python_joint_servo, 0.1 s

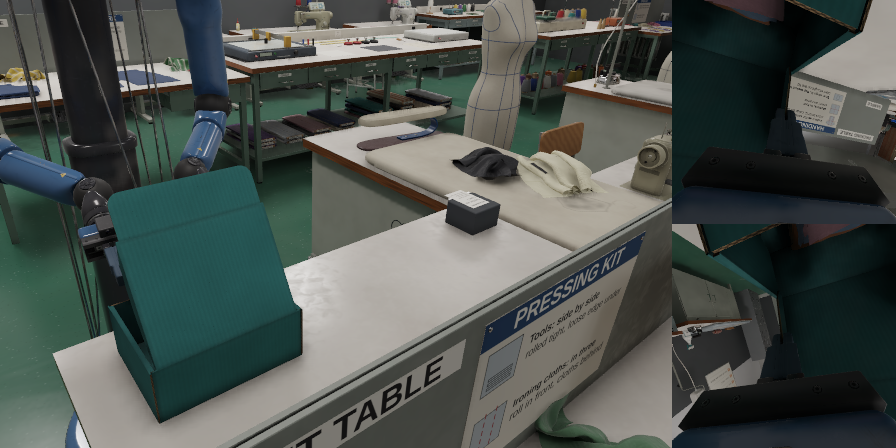R joints -32 -24 106 -68 -37 81, 458 -128 207, 94 -8 -33, 11 99 7, 2. L joints -35 -23 106 -69 -42 84, 455 120 206, 94 10 -33, -13 99 -7, 2. Torso joints 841. Base. Camera 1297 -302 724, -70 55 -46, 60 80 3
right.servo_j([-0.557, -0.415, 1.853, -1.192, -0.651, 1.420])
right.gripper.move(0.002)
left.servo_j([-0.618, -0.399, 1.842, -1.212, -0.733, 1.461])
left.gripper.move(0.002)
torso.move(0.841)
base.move(0.000, 0.000, 0.000)

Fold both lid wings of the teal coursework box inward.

right.servo_j([-0.592, -0.417, 1.741, -1.485, -0.649, 1.738])
right.gripper.move(0.000)
left.servo_j([-0.657, -0.398, 1.728, -1.464, -0.737, 1.741])
left.gripper.move(0.000)
